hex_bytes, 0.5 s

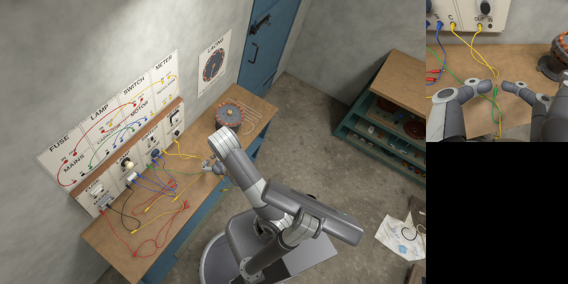R 85 1421 773, -49 58 65, 75 -10 66, 16, tips 0 -21 158, 30 124 157, 0 18 160, -30 125 157. Base. Camera 2381, 6 85 53, 100 -7 0

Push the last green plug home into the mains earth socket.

6B3848715752402824E5A800800800800800800800800800800800800800800800
